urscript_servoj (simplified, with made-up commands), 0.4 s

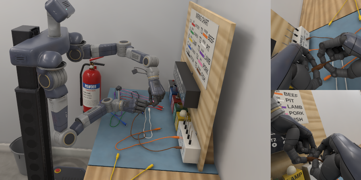R joints 24 14 -73 96 93 71 -45, 545 -82 162, 98 10 -18, 19 -75 63, 0, tips 17 36 106, 19 53 108, 6 44 70, -10 40 63, -21 39 56. L joints 11 95 -90 64 104 -58 -17, 563 -68 158, -1 3 -100, -38 92 4, 0, tips 17 -35 106, 19 -56 107, 7 -45 63, -10 -43 56, -22 -42 51. Torso joints 559. Base. Camera 469 -1267 786, 0 91 -41, 100 3 7
right: servoj([0.4202, 0.2512, -1.2674, 1.6717, 1.6163, 1.2436, -0.7867])
right: rq_move(255)
right: set_thumb([0.017, 0.036, 0.106])
right: set_index([0.019, 0.053, 0.108])
right: set_middle([0.006, 0.044, 0.070])
right: set_ring([-0.010, 0.040, 0.063])
right: set_little([-0.021, 0.039, 0.056])
left: servoj([0.1964, 1.6501, -1.5763, 1.1249, 1.8104, -1.0092, -0.2969])
left: rq_move(254)
left: set_thumb([0.017, -0.035, 0.106])
left: set_index([0.019, -0.056, 0.107])
left: set_middle([0.007, -0.045, 0.063])
left: set_ring([-0.010, -0.043, 0.056])
left: set_little([-0.022, -0.042, 0.051])
set_torso([0.559])
set_base([0.000, 0.000, 0.0000])

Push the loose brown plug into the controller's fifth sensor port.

right: servoj([0.4193, 0.2514, -1.2678, 1.6703, 1.6163, 1.2434, -0.7860])
right: set_thumb([0.020, 0.054, 0.095])
right: set_index([0.023, 0.035, 0.095])
right: set_middle([0.006, 0.044, 0.067])
right: set_ring([-0.010, 0.040, 0.059])
right: set_little([-0.021, 0.040, 0.054])
left: servoj([0.1954, 1.6510, -1.5761, 1.1244, 1.8107, -1.0094, -0.2966])
left: rq_move(237)
left: set_thumb([0.017, -0.030, 0.107])
left: set_index([0.019, -0.061, 0.108])
left: set_ring([-0.011, -0.042, 0.057])
left: set_little([-0.021, -0.042, 0.051])
set_base([0.000, 0.000, 0.0002])
